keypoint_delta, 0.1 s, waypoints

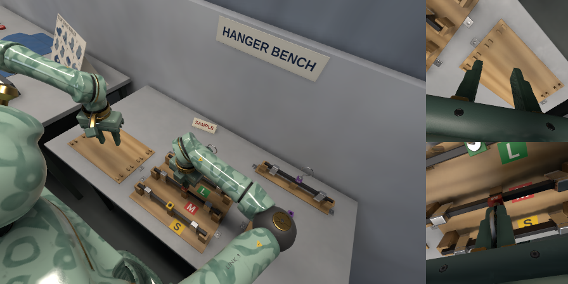R -11 638 330, 0 100 0, 80 0 -60, 3. L -276 541 421, 0 100 0, -100 0 4, 40. Base. Camera 751, 11 76 64, 99 -14 0

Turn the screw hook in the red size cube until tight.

R500500500515500505485500496 L501500501499501499499501499 B500500500
